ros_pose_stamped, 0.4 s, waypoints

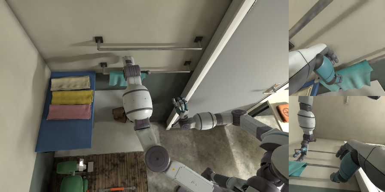R 689 -110 1104, 90 -15 41, -41 6 91, 69, tips 21 13 153, 30 103 155, 6 103 154. L 1018 81 1297, 21 -11 -97, -86 45 -24, 52, tips 21 -22 153, 30 -94 155, 6 -94 154. Base. Camera 474 547 2227, 31 -38 -87, -68 -73 8
right_pose: {position: {x: 0.6886, y: -0.1099, z: 1.1041}, orientation: {x: 0.414, y: 0.348, z: 0.545, w: 0.640}}
right_gripper: {position: 0.0694}
right_thumb: {thumb_x: 0.0213, thumb_y: 0.0131, thumb_z: 0.1530}
right_index: {index_x: 0.0297, index_y: 0.1029, index_z: 0.1548}
right_middle: {middle_x: 0.0057, middle_y: 0.1030, middle_z: 0.1544}
left_pose: {position: {x: 1.0181, y: 0.0809, z: 1.2971}, orientation: {x: -0.514, y: 0.849, z: -0.104, w: 0.064}}
left_gripper: {position: 0.0518}
left_thumb: {thumb_x: 0.0211, thumb_y: -0.0220, thumb_z: 0.1533}
left_index: {index_x: 0.0299, index_y: -0.0939, index_z: 0.1546}
left_middle: {middle_x: 0.0059, middle_y: -0.0944, middle_z: 0.1542}
base: {forward: 0.0000, left: 0.0000, turn_left: 0.000}

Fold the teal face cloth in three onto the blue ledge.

right_pose: {position: {x: 0.6890, y: -0.1099, z: 1.1039}, orientation: {x: 0.415, y: 0.349, z: 0.545, w: 0.640}}
right_thumb: {thumb_x: 0.0214, thumb_y: 0.0125, thumb_z: 0.1530}
right_index: {index_x: 0.0297, index_y: 0.1023, index_z: 0.1548}
right_middle: {middle_x: 0.0058, middle_y: 0.1026, middle_z: 0.1544}
left_pose: {position: {x: 1.0239, y: 0.0774, z: 1.2162}, orientation: {x: -0.486, y: 0.869, z: -0.076, w: 0.044}}
left_gripper: {position: 0.0520}
left_thumb: {thumb_x: 0.0212, thumb_y: -0.0212, thumb_z: 0.1533}
left_middle: {middle_x: 0.0060, middle_y: -0.0944, middle_z: 0.1541}
base: {forward: 0.0002, left: -0.0001, turn_left: 0.000}
